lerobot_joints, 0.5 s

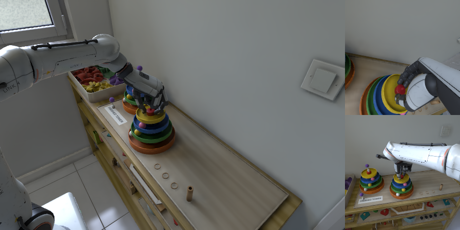R joints -31 0 102 -58 76 55, 568 180 168, 1 1 -100, 84 -54 0, 28, tips 21 42 176, 33 90 178, 8 91 178, -14 61 79, -31 59 72. Torso joints 348. Base. Camera 215 -412 663, 49 62 -61, 79 -61 2
{"j1.pos": -31.1, "j2.pos": -0.4, "j3.pos": 101.9, "j4.pos": -57.8, "j5.pos": 76.2, "j6.pos": 54.6, "grip.pos": 20, "thumb_x.pos": 20.8, "thumb_y.pos": 41.7, "thumb_z.pos": 176.4, "index_x.pos": 33.4, "index_y.pos": 90.0, "index_z.pos": 177.6, "middle_x.pos": 8.3, "middle_y.pos": 91.2, "middle_z.pos": 177.8, "ring_x.pos": -14.1, "ring_y.pos": 61.2, "ring_z.pos": 79.2, "little_x.pos": -31.0, "little_y.pos": 59.1, "little_z.pos": 72.2, "t1.pos": 348.3, "forward.pos": 0.0, "left.pos": 0.0, "turn_left.pos": 0.0}

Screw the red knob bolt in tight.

{"j1.pos": -33.4, "j2.pos": 18.1, "j3.pos": 79.7, "j4.pos": -75.0, "j5.pos": 120.6, "j6.pos": 73.1, "grip.pos": 9, "thumb_x.pos": 22.4, "thumb_y.pos": 58.6, "thumb_z.pos": 172.2, "index_x.pos": 32.3, "index_y.pos": 83.6, "index_z.pos": 175.8, "middle_x.pos": 8.6, "middle_y.pos": 83.8, "middle_z.pos": 175.3, "ring_x.pos": -14.6, "ring_y.pos": 60.8, "ring_z.pos": 79.4, "little_x.pos": -30.2, "little_y.pos": 58.7, "little_z.pos": 72.9, "t1.pos": 348.1, "forward.pos": -0.2, "left.pos": 0.0, "turn_left.pos": 0.0}
